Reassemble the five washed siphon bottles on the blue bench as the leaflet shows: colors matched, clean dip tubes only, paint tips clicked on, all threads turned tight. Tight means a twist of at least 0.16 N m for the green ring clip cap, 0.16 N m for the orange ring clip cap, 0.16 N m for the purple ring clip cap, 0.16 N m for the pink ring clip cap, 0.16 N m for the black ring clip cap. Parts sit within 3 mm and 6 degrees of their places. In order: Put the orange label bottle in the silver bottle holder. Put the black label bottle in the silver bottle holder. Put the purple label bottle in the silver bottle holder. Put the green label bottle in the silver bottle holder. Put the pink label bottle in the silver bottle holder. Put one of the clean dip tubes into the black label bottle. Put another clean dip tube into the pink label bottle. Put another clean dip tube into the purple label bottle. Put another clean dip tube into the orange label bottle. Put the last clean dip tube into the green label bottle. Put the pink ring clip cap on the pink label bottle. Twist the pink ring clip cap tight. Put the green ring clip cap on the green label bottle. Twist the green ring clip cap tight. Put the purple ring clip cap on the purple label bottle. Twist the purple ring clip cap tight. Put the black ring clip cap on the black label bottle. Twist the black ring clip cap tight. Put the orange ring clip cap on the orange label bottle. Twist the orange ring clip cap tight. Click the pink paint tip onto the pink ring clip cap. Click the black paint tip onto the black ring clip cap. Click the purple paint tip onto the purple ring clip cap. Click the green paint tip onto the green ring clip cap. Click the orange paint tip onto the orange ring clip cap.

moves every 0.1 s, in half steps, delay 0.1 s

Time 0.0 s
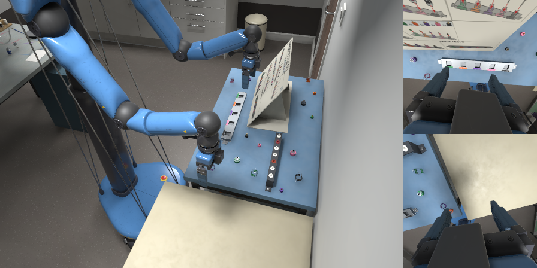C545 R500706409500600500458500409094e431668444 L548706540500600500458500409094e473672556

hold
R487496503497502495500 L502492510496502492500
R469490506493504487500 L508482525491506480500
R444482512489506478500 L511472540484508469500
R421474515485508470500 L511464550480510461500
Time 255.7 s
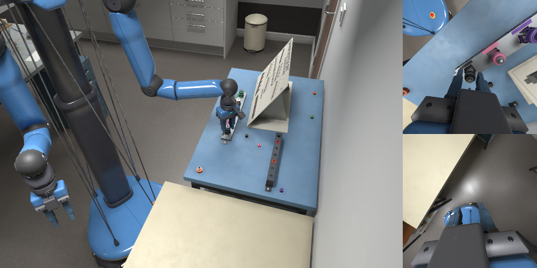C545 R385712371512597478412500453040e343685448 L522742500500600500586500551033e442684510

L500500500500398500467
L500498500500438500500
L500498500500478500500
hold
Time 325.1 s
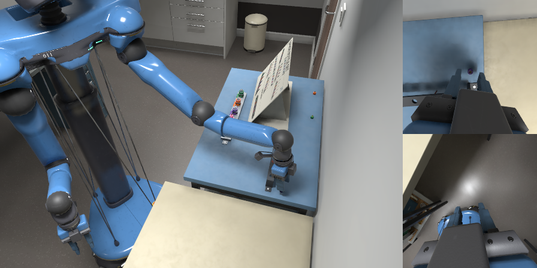C545 R385763371512597478412500453040e343736448 L570745421514599491446500416040e495692469

hold
L499502502
hold
hold
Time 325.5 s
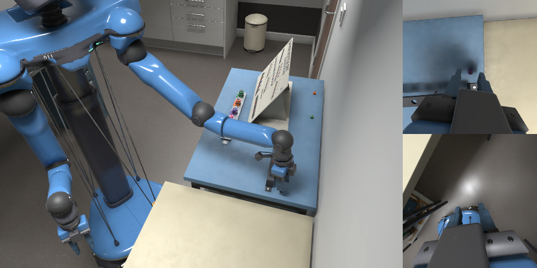C545 R385763371512597478412500453040e343737448 L570745421514599491446500416040e495692469

hold
hold
hold
L497516497499500502500
L497534495
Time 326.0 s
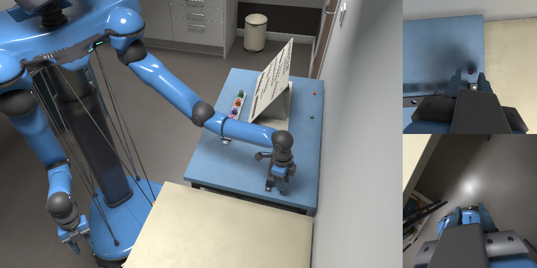C545 R385763370512597478412500453040e343737448 L570745421514599491446500416040e495692469

L498536496
L501526498
L500514500
L499504502
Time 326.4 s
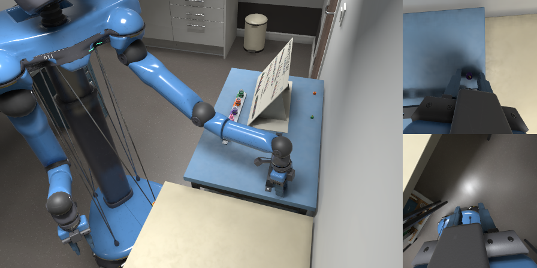C545 R385763370512597478412500453040e343737448 L570752420514599491446499416040e495692469

hold
L500500500500500500460
hold
hold
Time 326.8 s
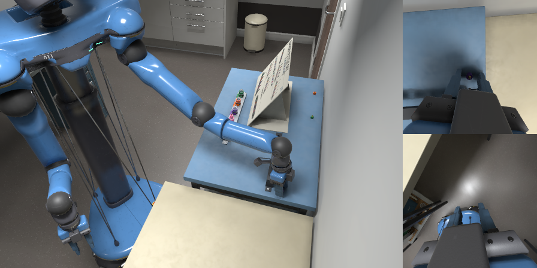C545 R385763371512597478412500453040e343737448 L570753420514599490446499416040e495692469

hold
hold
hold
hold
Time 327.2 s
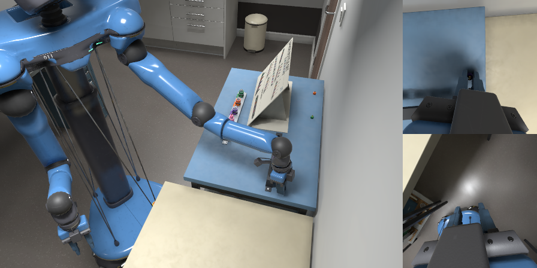C545 R385763370512597478412500453040e343737448 L570753420514599490446499416014e495692469

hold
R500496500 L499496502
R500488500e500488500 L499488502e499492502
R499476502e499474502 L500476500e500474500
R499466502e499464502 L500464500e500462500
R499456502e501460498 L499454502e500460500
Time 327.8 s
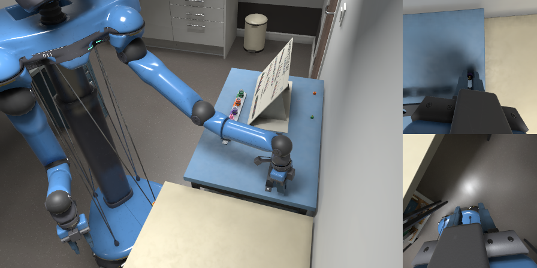C545 R385760370512597478412500453040e343734448 L570750420514599490446499416014e495689469

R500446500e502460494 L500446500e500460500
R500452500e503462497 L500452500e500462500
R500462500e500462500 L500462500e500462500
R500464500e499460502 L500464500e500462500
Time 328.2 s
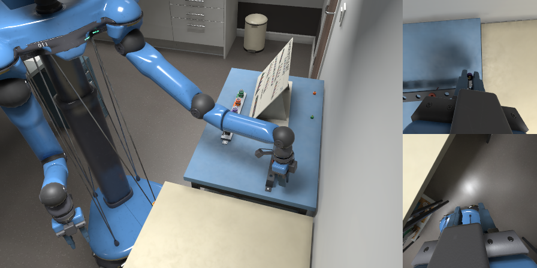C545 R385750371512597478412500453040e343725448 L570739420514599490446499416015e495681469

R500462500e500460500 L500460500e500460500
R500460500e500460500 L500458500e500462500
R500462500e500460500 L500462500e500462500
R500462500e499460502 L500462500e500462500
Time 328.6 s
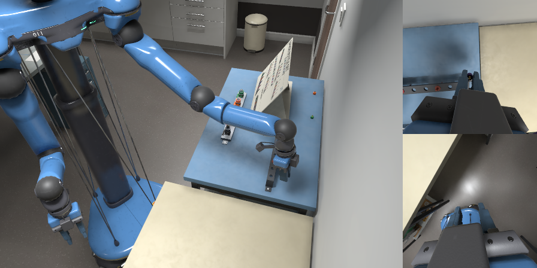C545 R385740370512597478412500453040e343714448 L570729420514599490446499416014e495670469

R499462502e499460502 L500462500e500462500
R499462502e499460502 L500462500e500462500
R500460500e500460500 L499462502e500462500
R500460500e500460500 L499460502e500462500
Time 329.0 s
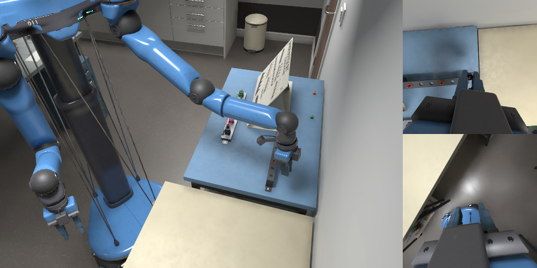C545 R385733371512597478412500453040e343708448 L570722420514599490446499416014e495663469

R500460500e500460500 L500460500e500462500
R498464499e499460502 L500462500e500460500
R498470499e499460504 L500470500e500460500
R499482502e498472506 L500482500e500472500
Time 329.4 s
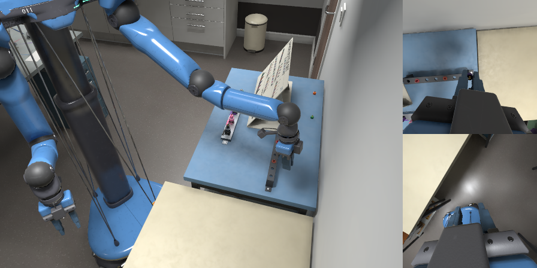C545 R385723370512597478412500453040e343697448 L570713420514599490446499416014e495652469

hold
hold
L494504521500496497500
R501498498 L486508546500490497500
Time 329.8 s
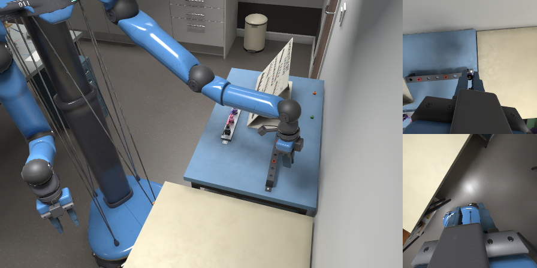C545 R384722371512597478412500453040e343696449 L570711421514599490446499416014e495651469

L476512571498486496500
L471512587497484495500
L468516597497480495500
L468518597498480493500
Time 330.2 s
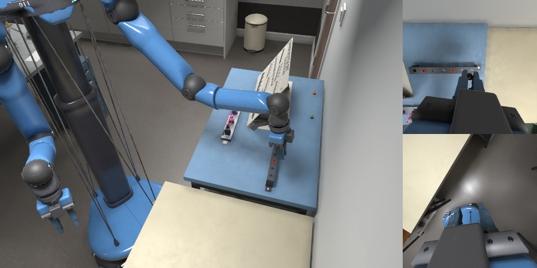C545 R385722370512597478412500453040e343696448 L565714437519598490456500410014e483672483

L468518597499480494500
L469518599499480494500
L469518599499480494500
L468518597499480494500
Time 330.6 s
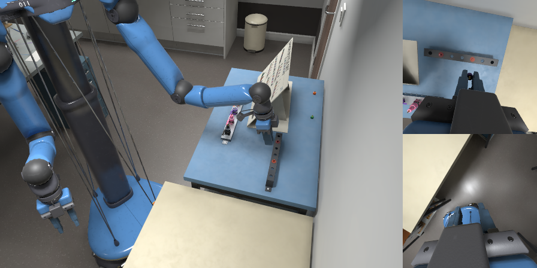C545 R385722370512597478412500453040e343696448 L557718459525596492470500405014e470684495

L468518597498482493500
L469518599498482493500
L469516599499480494500
L468516597501480493500
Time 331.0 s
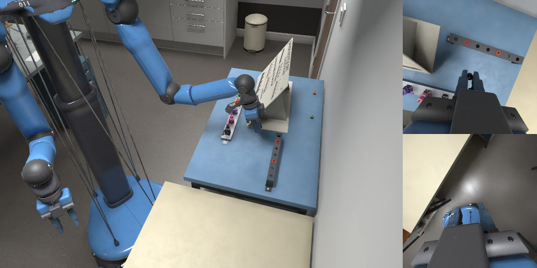C545 R385722371512597478412500453040e343696448 L551722478531595494482499402014e460690503

L469518596501480493500
L469518596501480493500
L469516599501480493500
L469516599502480494500
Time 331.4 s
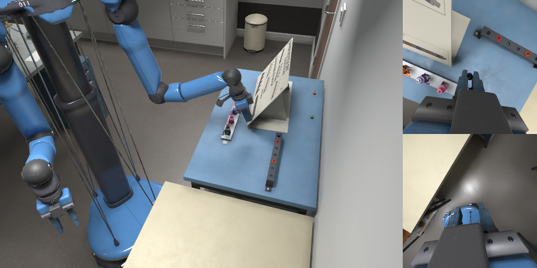C545 R385722370512597478412500453040e343696448 L543726502537593499499500400014e444694511

L468516597502480494500
L469516596501482493500
L472518588502482494500
L476518574502484494500
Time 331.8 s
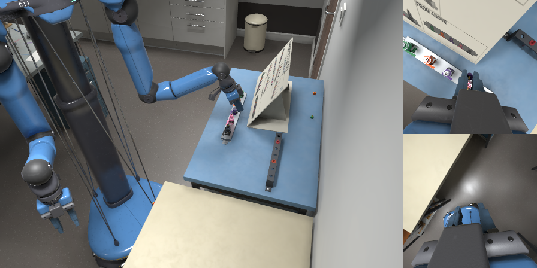C545 R385722371512597478412500453040e343696448 L537729521541591504512499401014e436695512

L483520553503490497500
L489518532501494498500
L496512515
hold
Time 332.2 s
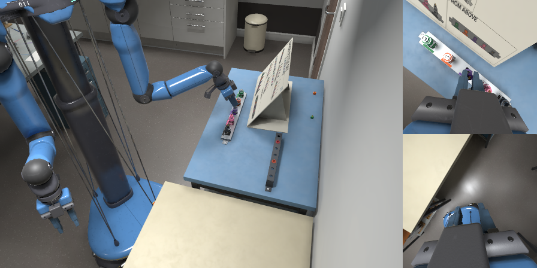C545 R385722371512597478412500453040e343696448 L533734534543590509521500402014e431696512

hold
hold
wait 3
L500508500
L501516498
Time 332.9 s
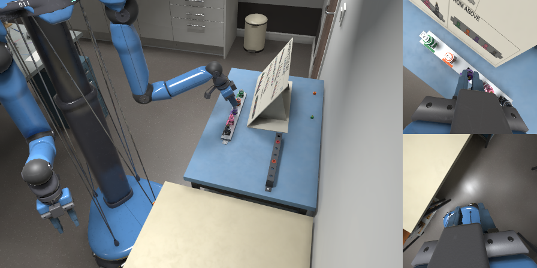C545 R385722370512597478412500453040e343696448 L533734534543590509521500402014e431696512

L501514498
L500508500
L502504501
L504502501500500503500
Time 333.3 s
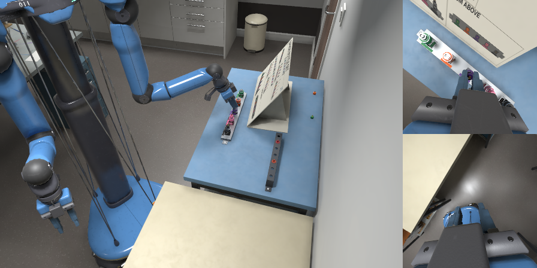C545 R385722370512597478412500453040e343696448 L533737534542590509521500402014e431696512

L504502501497500516500
L502502501495500529500
L500502500492500535500
L500502500494500533500
